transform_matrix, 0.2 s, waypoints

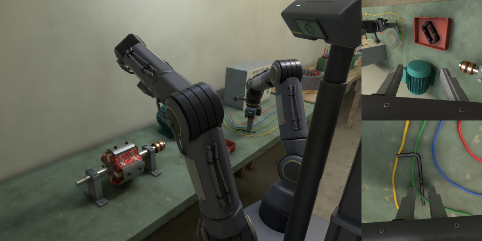R 419 -487 25, 0 0 -100, 35 -94 0, 20. L 435 45 321, 5 -69 -73, 7 73 -68, 60. Base. Camera -178 607 599, 65 -64 -41, -70 -71 1
right matrix: 0.936 0.352 0.004 0.419 0.352 -0.936 0.001 -0.487 0.004 0.001 -1.000 0.025; gripper: 0.020
left matrix: -0.997 0.068 0.046 0.435 0.018 0.727 -0.686 0.045 -0.080 -0.683 -0.726 0.321; gripper: 0.060
base: 0.000 0.000 0.000

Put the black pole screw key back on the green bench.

right matrix: 0.937 0.350 0.007 0.427 0.350 -0.937 0.001 -0.494 0.007 0.002 -1.000 0.091; gripper: 0.060
left matrix: -0.997 0.069 0.045 0.435 0.019 0.727 -0.686 0.046 -0.080 -0.683 -0.726 0.321
